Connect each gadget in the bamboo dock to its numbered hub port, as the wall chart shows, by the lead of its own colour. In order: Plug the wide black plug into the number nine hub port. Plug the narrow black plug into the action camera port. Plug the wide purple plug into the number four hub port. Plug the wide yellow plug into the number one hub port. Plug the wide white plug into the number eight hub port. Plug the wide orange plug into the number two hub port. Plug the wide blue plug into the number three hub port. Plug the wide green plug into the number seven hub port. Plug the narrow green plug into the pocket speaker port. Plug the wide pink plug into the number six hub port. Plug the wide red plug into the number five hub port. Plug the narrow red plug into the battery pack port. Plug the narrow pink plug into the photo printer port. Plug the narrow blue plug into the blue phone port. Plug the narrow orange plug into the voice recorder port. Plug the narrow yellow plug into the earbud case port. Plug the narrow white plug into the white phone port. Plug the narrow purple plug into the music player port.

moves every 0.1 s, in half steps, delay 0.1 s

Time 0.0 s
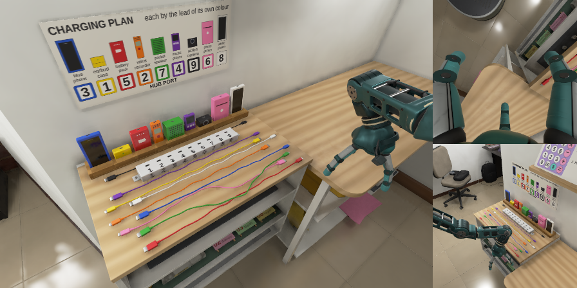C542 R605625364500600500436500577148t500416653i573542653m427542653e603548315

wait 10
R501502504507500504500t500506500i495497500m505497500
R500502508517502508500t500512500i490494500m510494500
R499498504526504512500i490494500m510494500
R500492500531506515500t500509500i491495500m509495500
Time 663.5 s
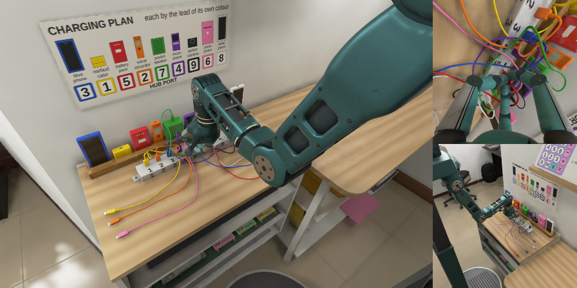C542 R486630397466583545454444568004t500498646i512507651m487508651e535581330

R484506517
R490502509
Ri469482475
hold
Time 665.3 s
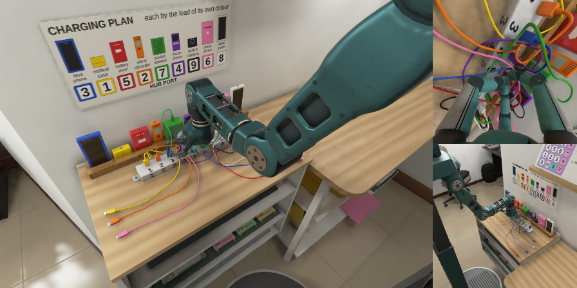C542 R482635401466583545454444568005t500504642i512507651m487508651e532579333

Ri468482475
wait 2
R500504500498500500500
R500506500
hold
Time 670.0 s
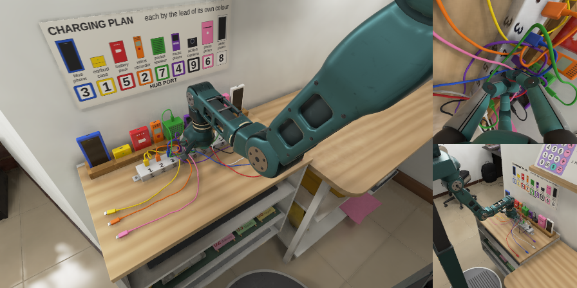C542 R482638400466582545454443568013t500520638i510506656m490506656e533579333

hold
hold
Rt500500501
hold
hold
Rt500501499
hold
hold
Rt500499500
Rt500499501
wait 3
Rt500500499
hold
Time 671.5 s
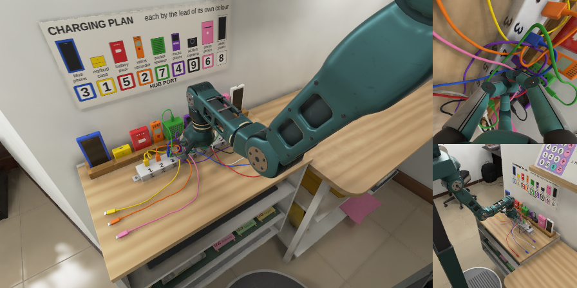C542 R482638400466582545454443568013t500520638i510506656m490506656e533579333

hold
Rt500500501
Rt500500501
hold
hold
Rt500501499
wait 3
Rt500499501
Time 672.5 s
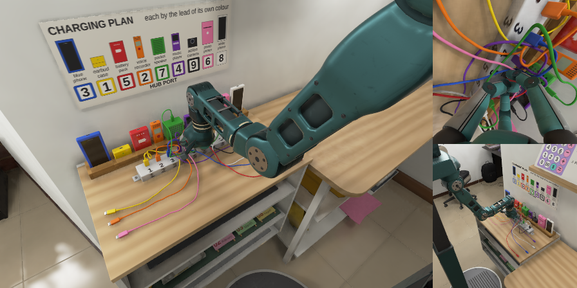C542 R482638400466582545454443568013t500520638i510506656m490506656e532579333

hold
hold
hold
Rt500500499
hold
hold
hold
Rt500500501
hold
hold
hold
Rt500501499
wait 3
Rt500499501
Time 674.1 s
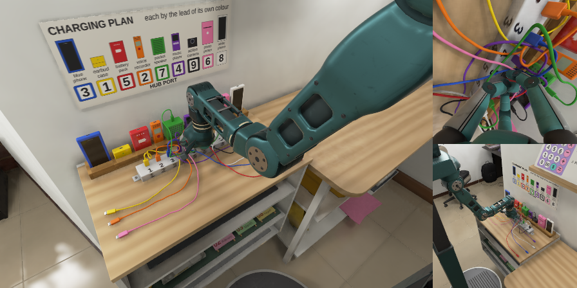C542 R482638400466582545454443568013t500520638i510506656m490506656e532579333

hold
hold
hold
Rt500501499
hold
hold
hold
Rt500499500
Rt500499501
hold
hold
hold
Rt500501499
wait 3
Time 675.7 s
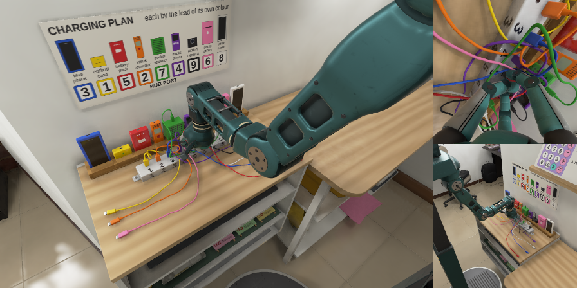C542 R482638400466582545454443568013t500521637i510506656m490506656e532579333

Rt500499501
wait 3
Rt500500499
hold
hold
Rt500500501
Rt500500501
hold
hold
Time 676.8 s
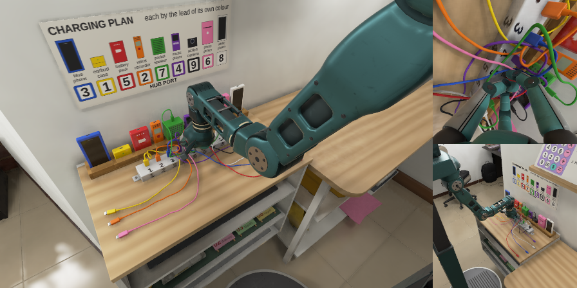C542 R482638400466582545454443568013t500520638i510506656m490506656e532579333

Rt500501499
hold
R499508502502500501500t500496503i462478467m537479468
R497508503507500504500t500484508i478487483m521488483
R497506503512500507500t500468513i499499494m501499494
R497504503515502509500t500469511i507504497m494504497
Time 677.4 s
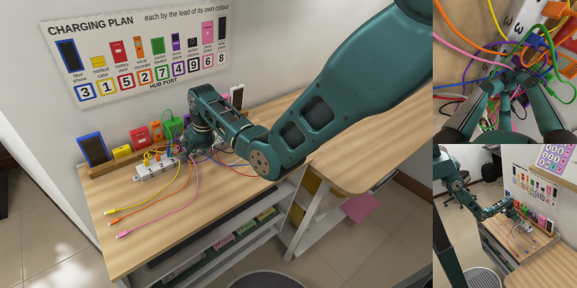C542 R482638401464580549455439566007t500511643i510506656m489506655e533580332

R497502505515502509500t500474509i507504497m493504498
R497500503515500509500t500480507i507504499
R500504500514500507500t500485503i507504500m494503500
R500506500515500509500t500486502m495503501
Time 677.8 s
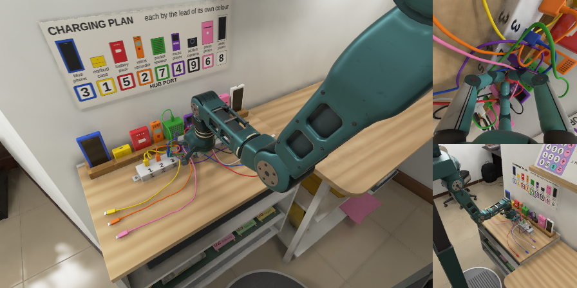C542 R481637402459570558461429558015t500487651i515508651m485509651e537582326

R498504500515500509500t500487501i506503502
R500502500515500509500t500491503i505503502m496502501
R500504500512500507500t500499502i499499500m503499499
Rt500504501i494497498m507496497
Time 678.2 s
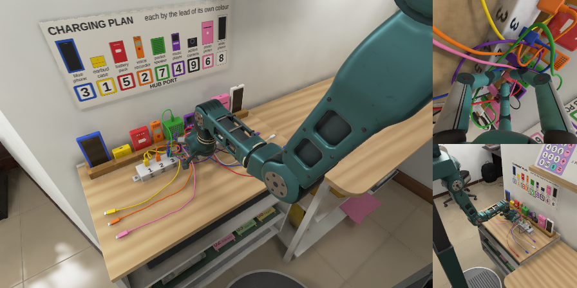C542 R481637402455562564465422552020t500484649i516509651m483510651e540583322

hold
hold
Rt500500501m502499500
Rt500498501i501500500m499500501
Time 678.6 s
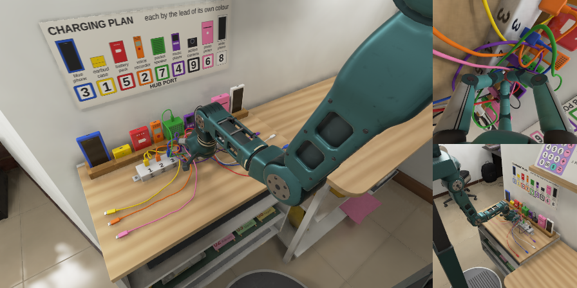C542 R481637402455561565465421550008t500489649i511506649m489506649e541584321

Rt500497502i502501501m498501502
Ri503502502m497502502
R498502500t500496502
Rt500496502i503501502m498501501
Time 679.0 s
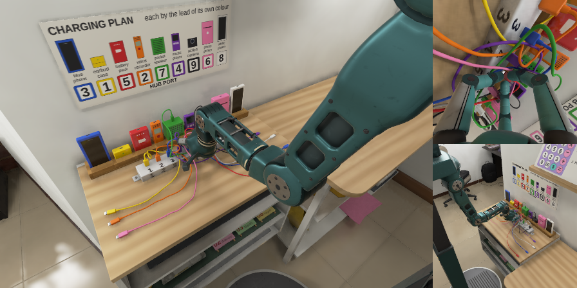C542 R481637402455561565466421550010t500489650i513507650m487507651e541584321

Rm498501501
hold
hold
hold
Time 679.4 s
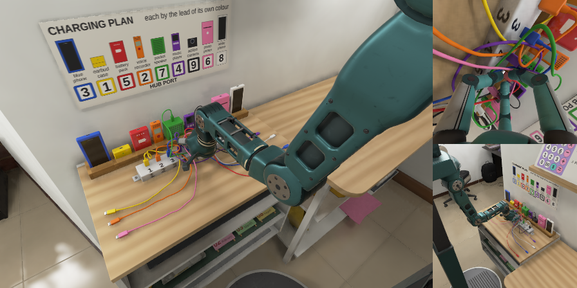C542 R481637402455561565465421550013t500488650i514508651m486508652e541584321

hold
R498502500500502500500
R498498500495504497500t500496502
R498496500486504493500t500494502i503502501m498501501
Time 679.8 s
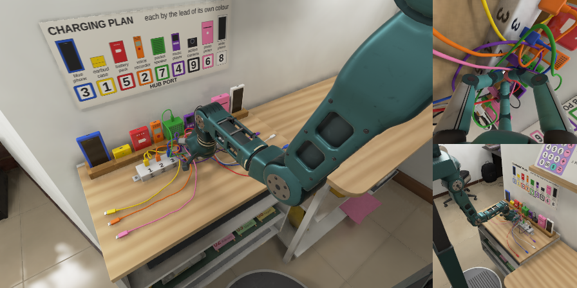C542 R481637402456561565466421551013t500488650i514508651m486508652e541584321

R498494500479506491500t500493502m497502501
R498492500475510490500t500494501i504502501
R496492501474510488500t500495501i504502501m497502500
R496494501472510487500t500496501i504502501
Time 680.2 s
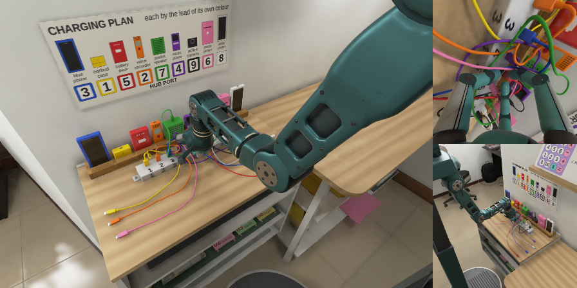C542 R481636402464574557464433565020t500481652i515509652m484509652e536582327

R496494501472510487500i504502501m497502501
R497494503472510487500t500499500
R495496505472508487500t500501500
R495496505474508488500
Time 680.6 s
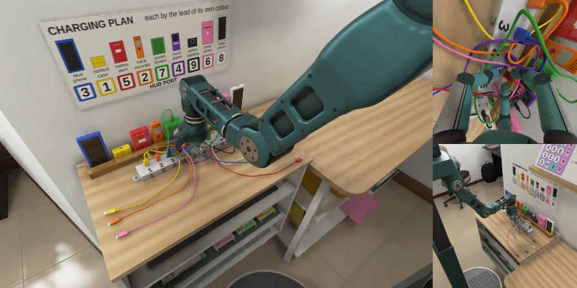C542 R480635401476588542463452580025t500479653i518511653m482510653e529576337

R495498505474510488500
R497498505477508489500
R497498505482506492500
R499500502488504495500
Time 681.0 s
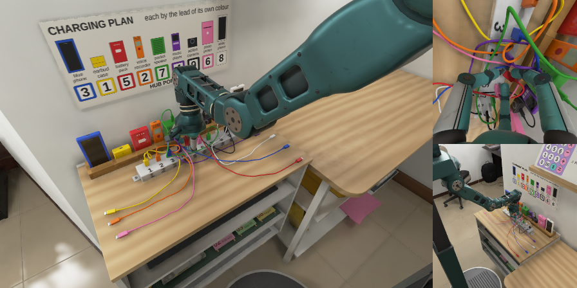C542 R480635402485595527465470589025t500480653i519511653m482510653e521567348

R499500502493502498500i500500501m499500500
Ri499500500
hold
R500500500500500500500
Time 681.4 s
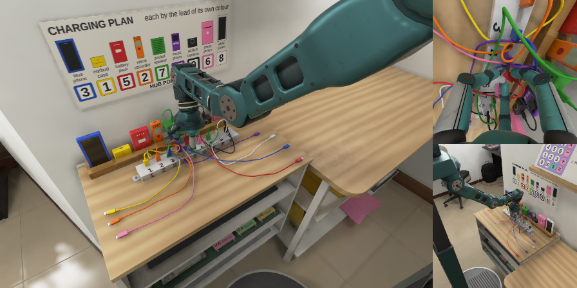C542 R480635402487597523466474590025t500480653i518511653m482510653e519563352

hold
hold
hold
R498502500499506496500
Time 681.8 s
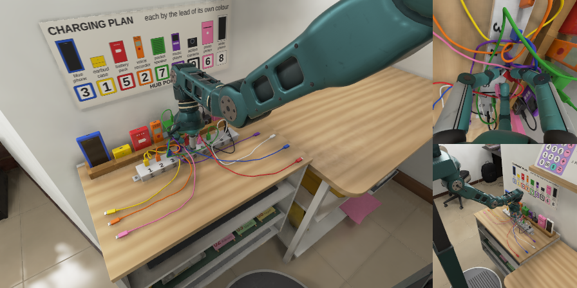C542 R480635402487597523466474590025t500480653i518510653m482510653e519563352

R494502501496510493500m500500499
R492502502496510493500
R495502503497508495500
R497504505
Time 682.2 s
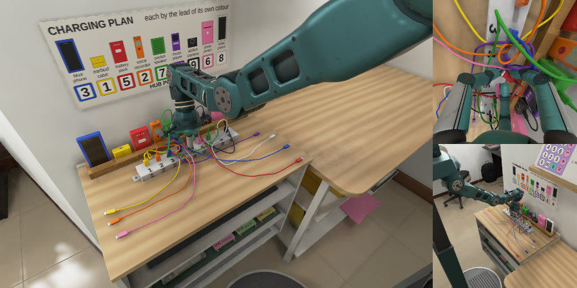C542 R479635402493597522471477593025t500480653i518510653m482510652e516560355

R499506504m500500501
R499506504i499500500
R500506506
R498508507
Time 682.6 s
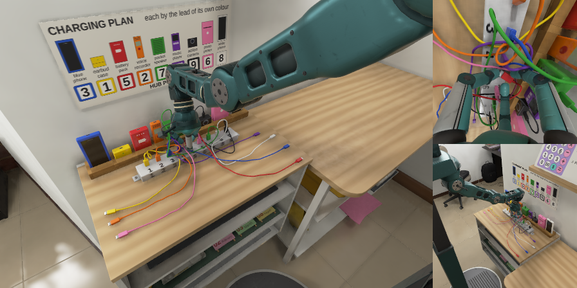C542 R478636403494598521472478593024t500480653i518510653m482510652e514557357

R499508504
hold
R500502502
hold
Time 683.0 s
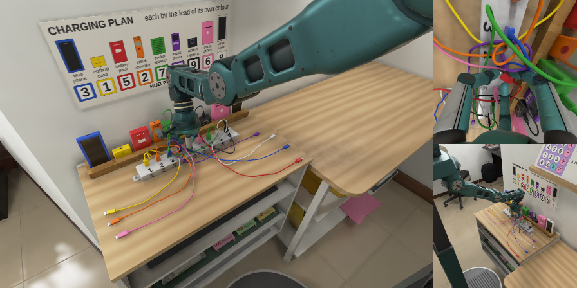C542 R478637404494598521472478593024t500480653i517510652m482510652e513555359

hold
hold
R500498500
R500496498
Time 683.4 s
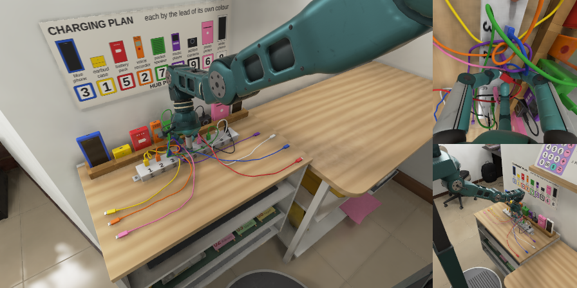C542 R478637404494598521472478593024t500480653i517510653m483510652e513554359

R501494498
R501494498
R502494500
R502494500
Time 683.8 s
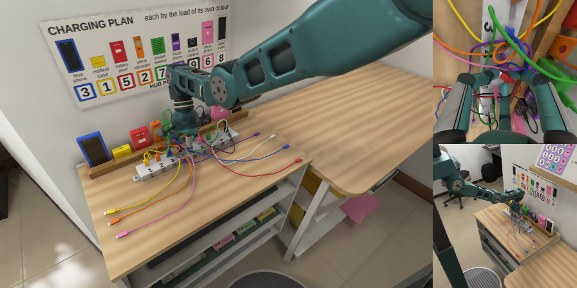C542 R478636404494598521472478593023t500480653i517510653m483510652e514556358

hold
hold
hold
hold
R499500502496500499500
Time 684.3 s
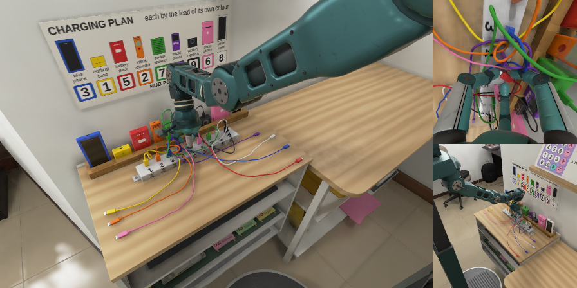C542 R479636404494598521472478593024t500480653i517510653m483510652e515557357

R501500504491502498500
R501498504491502498500
R500498502493502498500i501500500
R502498501
